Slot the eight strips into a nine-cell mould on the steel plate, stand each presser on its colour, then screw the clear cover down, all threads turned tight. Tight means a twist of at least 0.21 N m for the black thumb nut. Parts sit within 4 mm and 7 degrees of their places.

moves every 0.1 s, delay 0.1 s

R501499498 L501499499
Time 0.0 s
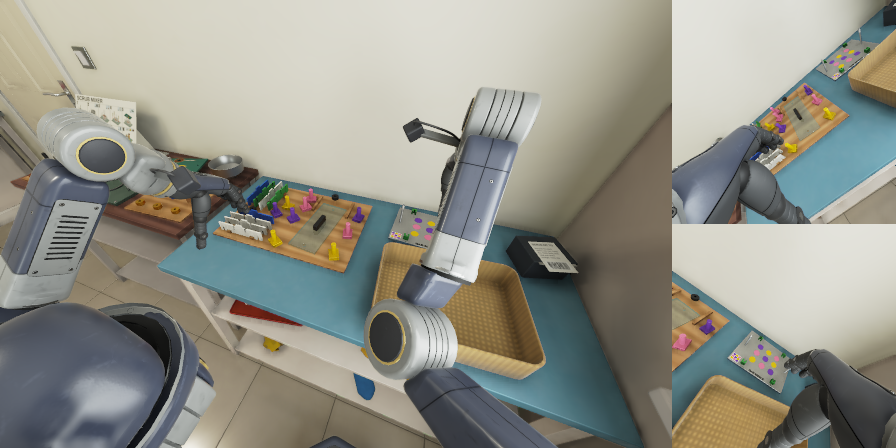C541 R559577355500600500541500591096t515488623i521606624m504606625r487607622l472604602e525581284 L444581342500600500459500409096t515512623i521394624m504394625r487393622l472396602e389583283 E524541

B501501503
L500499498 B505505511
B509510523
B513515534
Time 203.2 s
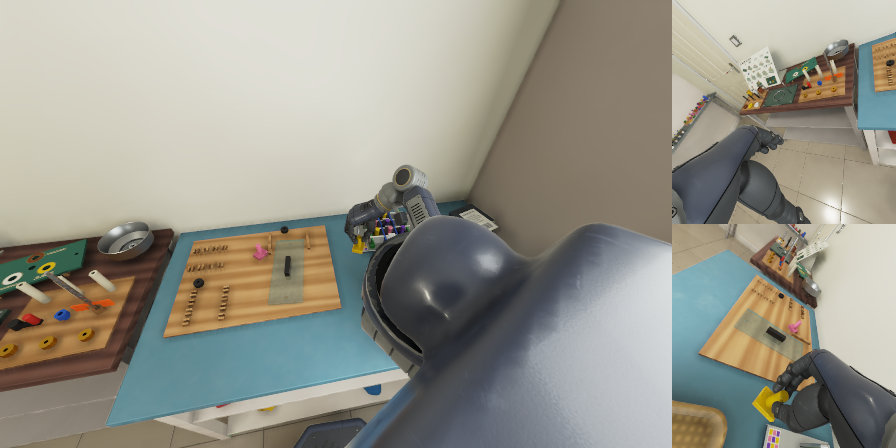C544 R520638377500600500401500511007t515534624i524557626m506556625r490543556l478542551e565614310 L376580201500600500579500438096t515512623i521394624m504394625r487393622l472396602e419582134 E448544

R525499523501518500500e492505502
R524499523501518500500e489506504
R524500523500518499500e491503505
R524500523500518499500e492502506
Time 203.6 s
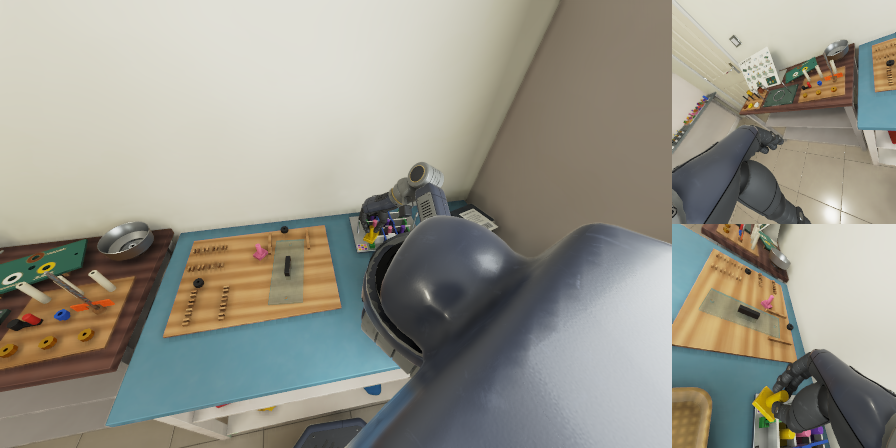C544 R530637388500600500407500538007t515534624i524557626m506556625r490543556l478542551e563615311 L376580201500600500579500438096t515512623i521394624m504394625r487393622l472396602e419582134 E448544

R524499523501518500500e495499506
R524499523501518500500
R525499523500518500500
R525499522500518500500
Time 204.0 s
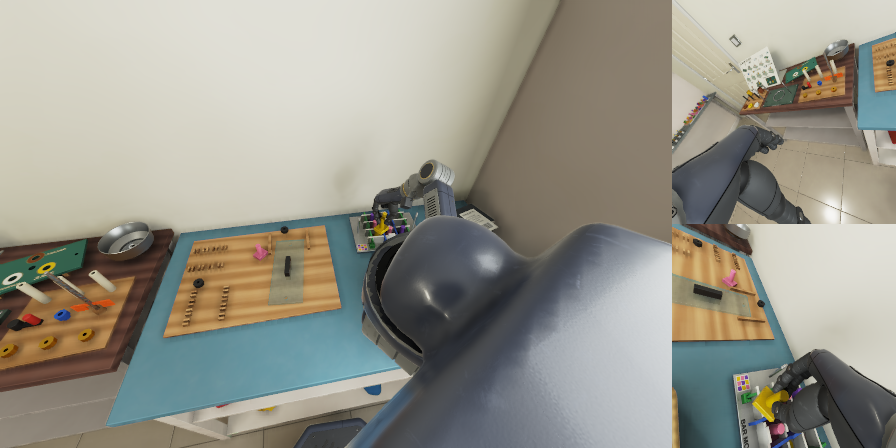C544 R540638397500600500419500559007t515534624i524557626m506556625r490543556l478542551e561615314 L376580201500600500579500438096t515512623i521394624m504394625r487393622l472396602e419582134 E448544

R525499523501518499500
R524501523501518499500
R524502523501518500500
R524504522501518500500
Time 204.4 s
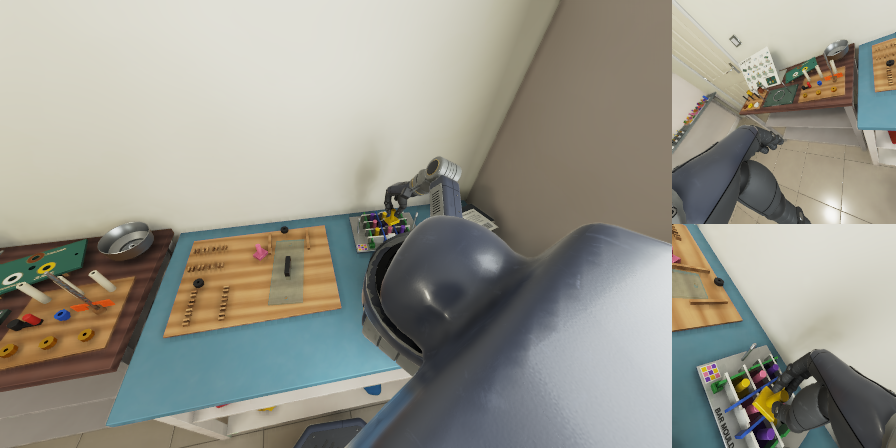C544 R552638409500600500441500581007t515534624i524557626m506556625r490543556l478542551e562612317 L376580201500600500579500438096t515512623i521394624m504394625r487393622l472396602e419582134 E448544

R522508521500517499500
R519512518500514499500
R512513510501508500500
R505512503501503500500e501501498
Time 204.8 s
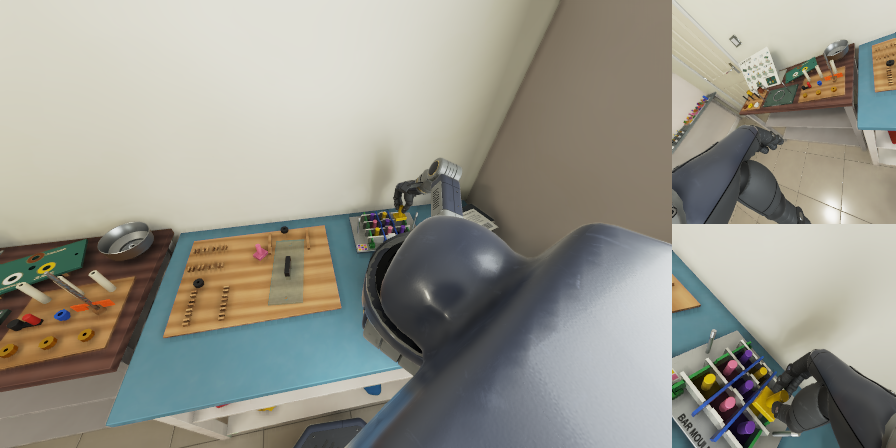C544 R561643417500600500462500592007t515534624i524557626m506556625r490543556l478542551e561609321 L376580201500600500579500438096t515512623i521394624m504394625r487393622l472396602e419582134 E448544

R501507500
hold
hold
R500500499
hold
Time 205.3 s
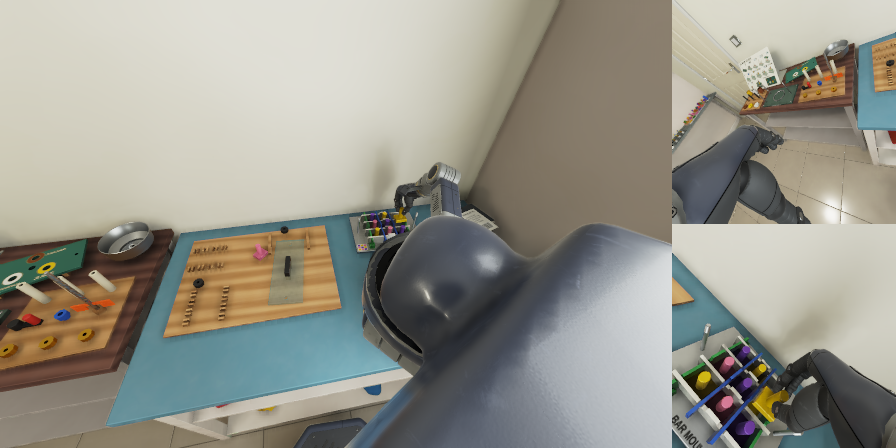C544 R561645418500600500463500593007t515534624i524557626m506556625r490543556l478542551e561609321 L376580201500600500579500438096t515512623i521394624m504394625r487393622l472396602e419582134 E448544

R501502498501503502500
R502504497501505503500
R502504497501503502500
R501504499
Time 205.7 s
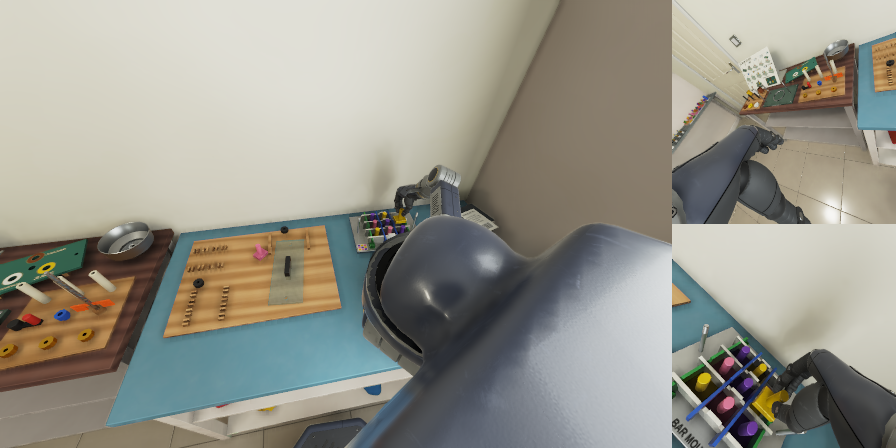C544 R561646418498600501466499594007t515534624i524557626m506556625r490543556l478542551e561611319 L376580201500600500579500438096t515512623i521394624m504394625r487393622l472396602e419582134 E448544

R501505499
R500505499
R500506499
R500506499
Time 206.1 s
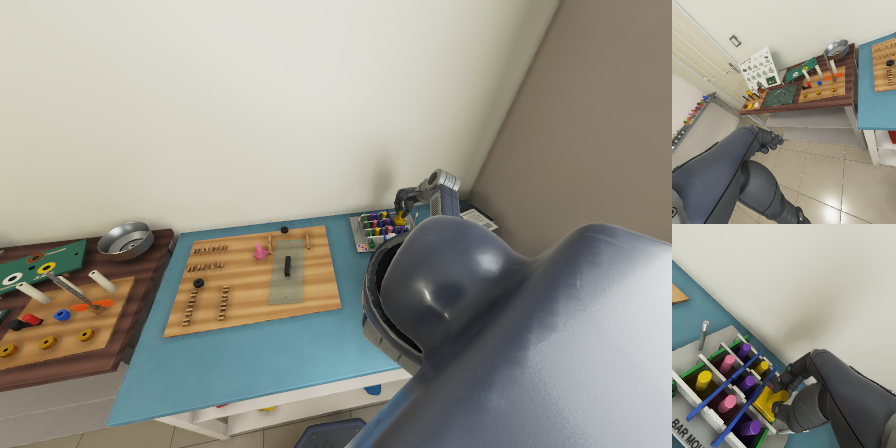C544 R561649418497600502467498594007t515534624i524557626m506556625r490543556l478542551e560612319 L376580201500600500579500438096t515512623i521394624m504394625r487393622l472396602e419582134 E448544

Rt502511497i498492497m500495498
hold
hold
R501499499
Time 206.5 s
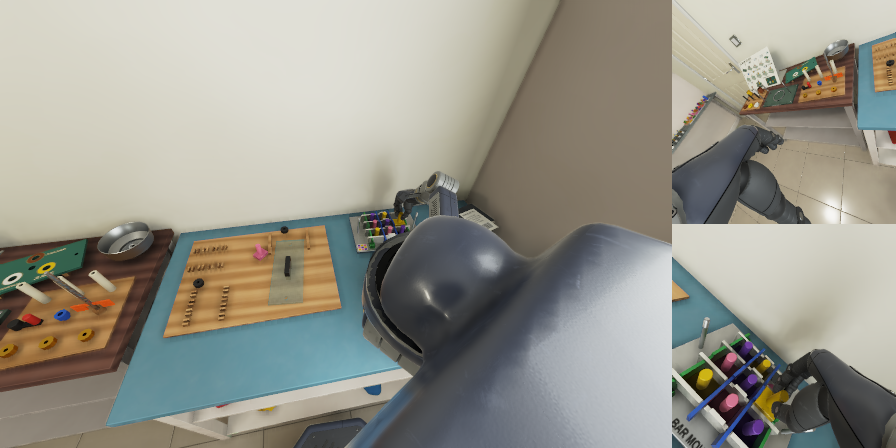C544 R561651418497600501467498594007t515534624i524556626m506556625r490543556l478542551e560612318 L376580201500600500579500438096t515512623i521394624m504394625r487393622l472396602e419582134 E448544

hold
hold
hold
R501504498
R500509498
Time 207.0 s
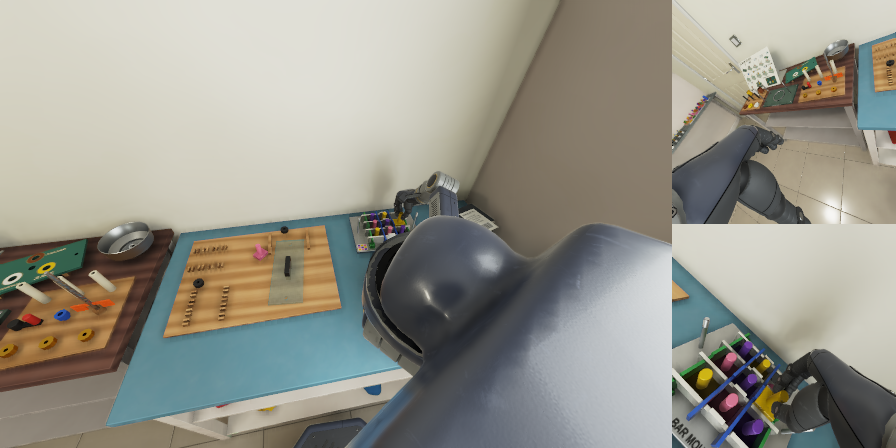C544 R561651418498600502467498594007t515534624i524556626m506556625r490543556l478542551e560612318 L376580201500600500579500438096t515512623i521394624m504394625r487393622l472396602e419582134 E448544

R500512499
R500513500t501509497i499494498m500497498
R501511499t500503499i500498499m500499499
R500507499t500499500i500501500m500501500
